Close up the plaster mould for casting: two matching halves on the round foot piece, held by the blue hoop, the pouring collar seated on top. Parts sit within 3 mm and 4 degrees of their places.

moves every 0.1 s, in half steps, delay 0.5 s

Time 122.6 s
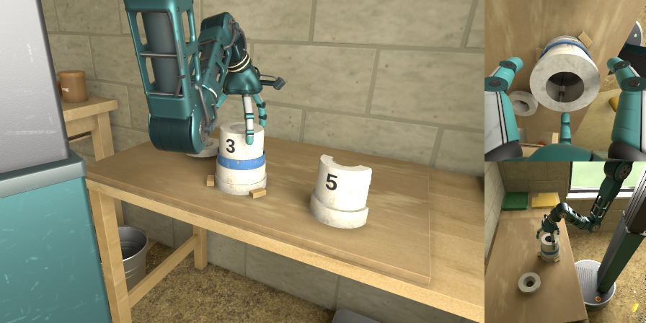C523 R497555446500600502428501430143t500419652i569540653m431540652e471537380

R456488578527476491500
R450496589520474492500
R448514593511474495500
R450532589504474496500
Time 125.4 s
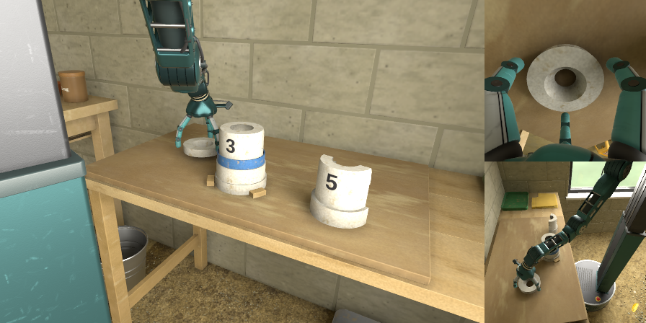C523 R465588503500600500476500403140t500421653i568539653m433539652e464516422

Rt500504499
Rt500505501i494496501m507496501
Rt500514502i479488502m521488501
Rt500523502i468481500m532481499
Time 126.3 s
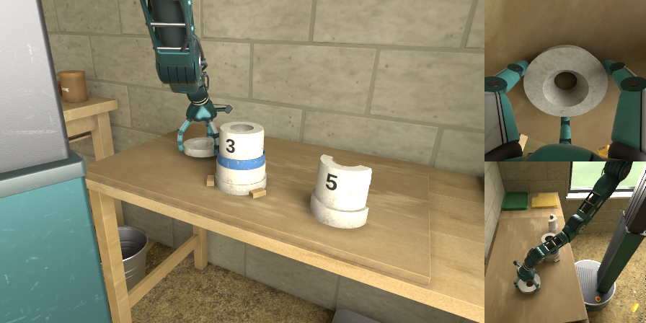C523 R465590503500600500476500403122t500430653i561535653m440534653e464515423

R517408462518508499500t500508500i488492501m513492501
R524410453523512498500t500507500i489493501m511493501
R528414443524514499500t500506500i491494501m510494501
R530416441523516501500t500505501i492495501m509494501
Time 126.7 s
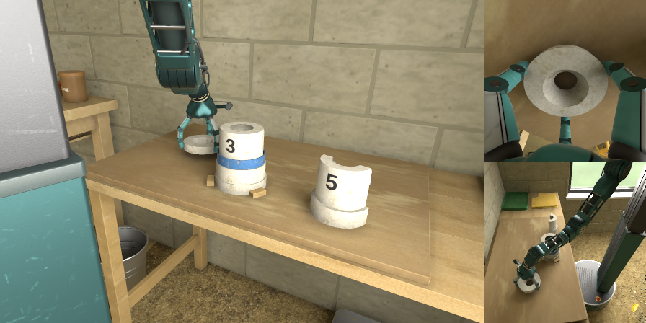C523 R465586503500600501475501403121t500431653i560535653m441534653e464517420

R533420439520516501500t500504501i493495501m508495501
R534422437517516500500i493495501m507495501
R537430432513518502500i493495501m507495501
R540438426506520503500t500505501i492494501m508494501
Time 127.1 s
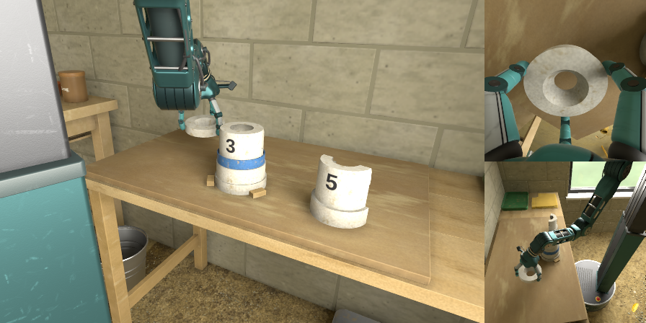C523 R469568496501599514469514406122t500430653i561535653m441534653e465527407

R543452420497522503500t500506501i491494501m509494501
R547468416489524505500i491493501m510493501
R547490416481524507500i491493501m510493501
R546506421476522509500i491493501m510493501
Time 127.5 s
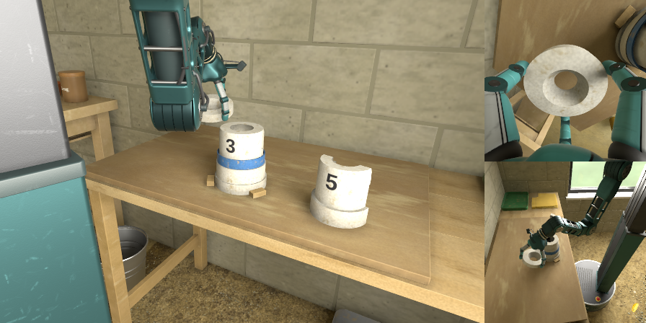C523 R476550484502596530459528413123t500430653i561535653m441534653e467533394

R543518426470522509500i491493501m510493501
R538524436469520508500i491493501m509493501
R531524448474516505500i491493501m509493501
R522520462482510504500i492493501m509493501
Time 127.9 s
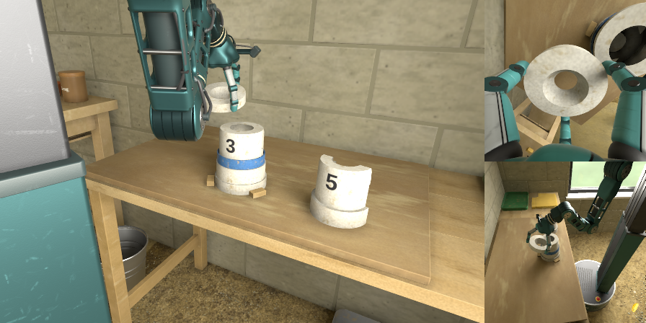C523 R484541470504595530447528420122t500430653i561535653m441534653e469535389

R510512479489506503500i492493501m509493501
Ri492493501m509493501
Ri492493501m508493501
Ri492493501m508493501
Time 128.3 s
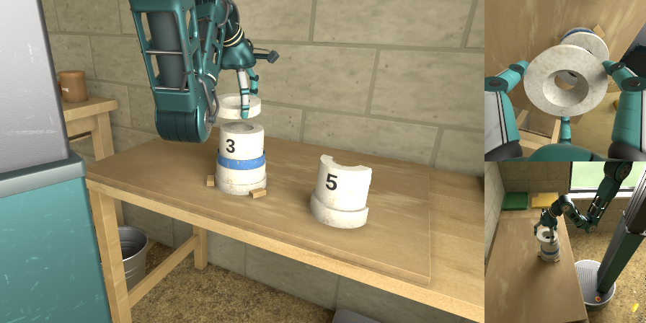C523 R494544451501600510432508427122t500430653i561535653m441534653e472535388

R501500501t500505500i492493501m508493501
R503508500i492493501m508493501
R501518501i492493501m508493501
R501518501i493493502m508493501
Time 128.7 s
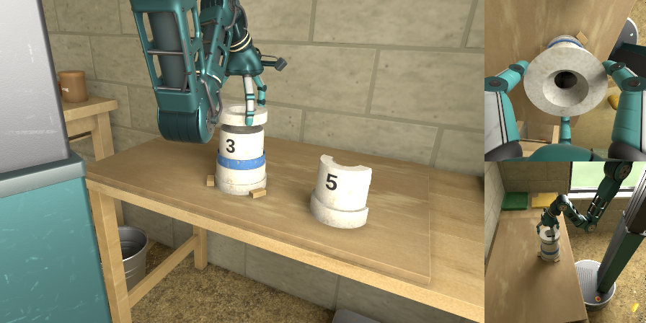C523 R497547446500600501428500431122t500430653i561535653m441534653e473535387

R500512500501500499500i493493502m507493501
R500508500i493493502m507493501
R500508500i493493501m507493501
R500508500t500506501i491492501m509492501
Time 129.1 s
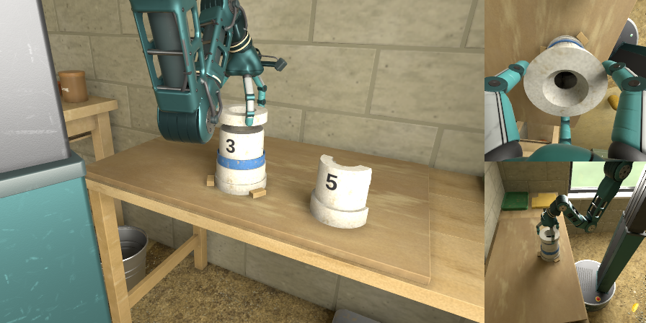C523 R497547446500600501428500431123t500430653i561535653m441534653e473535387

R500508500t500507501i490491501m510491501
Ri491491501m510491501
Ri491491501m509491501
Rt500506501i492492501m509492501
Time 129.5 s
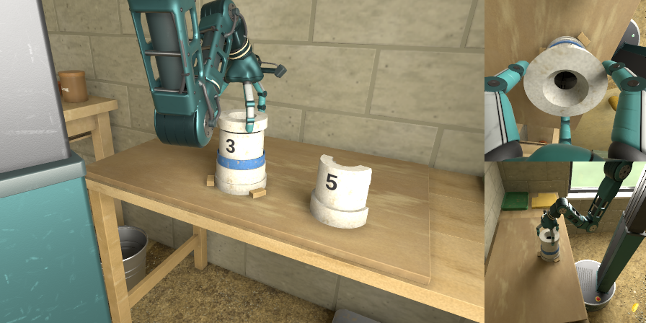C523 R498551446500600501428501431123t500430653i561535653m441534653e472536384

Ri492492502m508492501
R500500500t500504501i494494501m506494501
Rt500501500i498498500m502498500
R500498500t500499500i501500500m499500500
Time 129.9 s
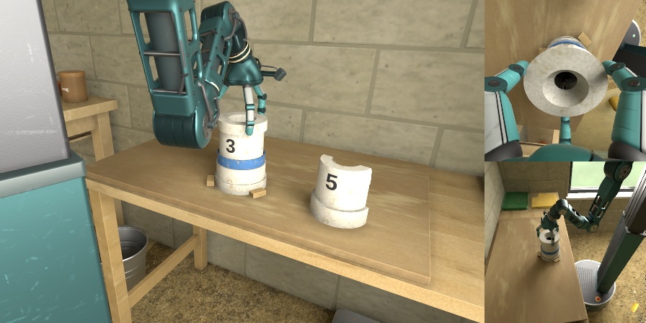C523 R498553446500600501428501431122t500430653i561535653m441534653e472536384

Rt500499500m499501500
Rt500498500i501501500m498501500
Rt500498500i502501500m498501500
R500494500t500494500i505503500m495503500
R501476499t500493500i509505500m490506500
R503454497501500499500t500491500i508505500m490506500
R513440493509504495500
R526438489517508489500t500496500
R540454484524512488500
R550470480526516487500
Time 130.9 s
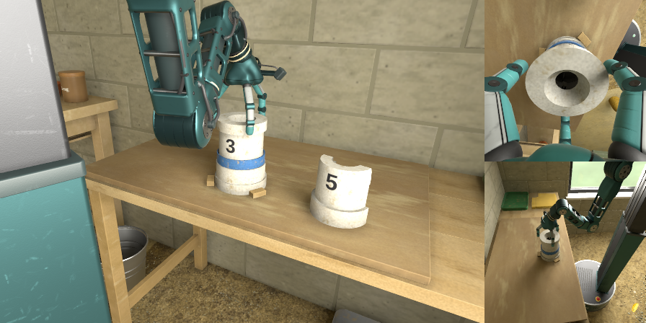C523 R498552446500600501428501431131t500426653i565537653m437536653e472536384

R567474475523522486500
R581470472519524488500
R588468471514526492500
R586468474510526493500
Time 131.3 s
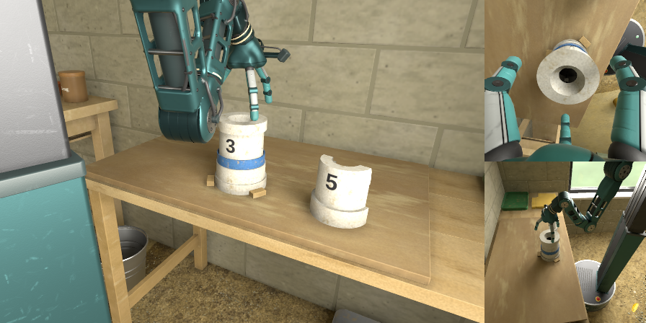C523 R501541445505600508426509433148t500416653i573542653m427542653e474535388

R570472478506522494500
R549480484503516497500
R526490492501508499500
hold
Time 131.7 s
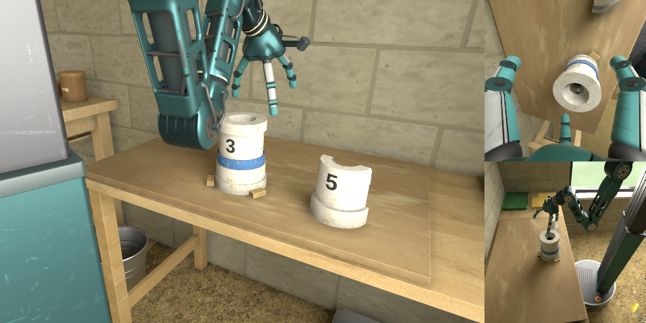C523 R515534441516596524419526447148t500416653i573542653m427542653e476536383

hold
hold
hold
hold
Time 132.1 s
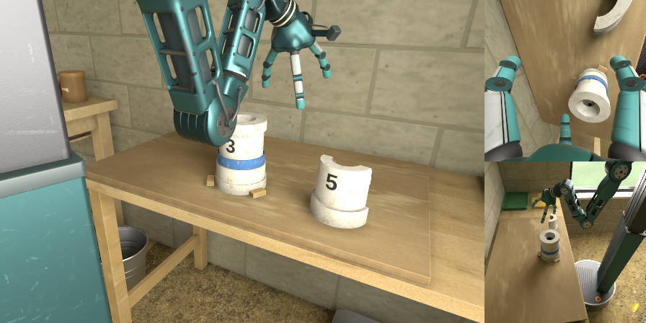C523 R530528437522594526413531463148t500416653i573542653m427542653e482535385

hold
hold
hold
hold
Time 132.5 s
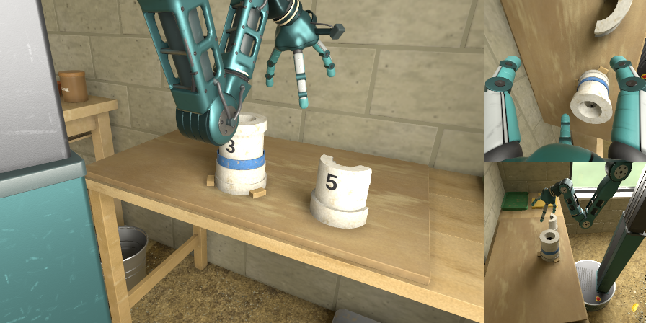C523 R531528437523594526412532463148t500416653i573542653m427542653e482535386

hold
hold
hold
hold
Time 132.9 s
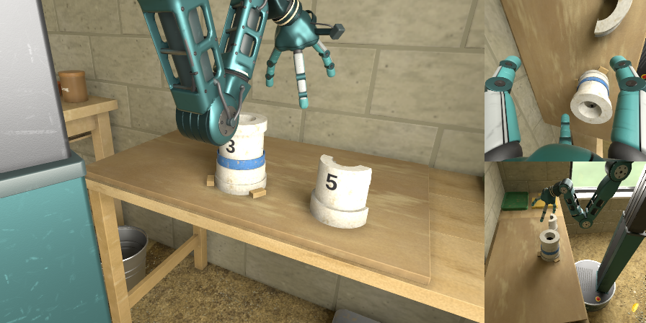C523 R531528437523594526412532463148t500416653i573542653m427542653e482535386

hold
hold
hold
hold
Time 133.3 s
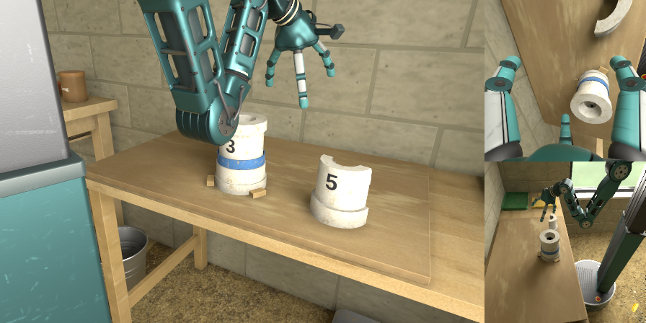C523 R531528437523594526412532463148t500416653i573542653m427542653e482535386

done
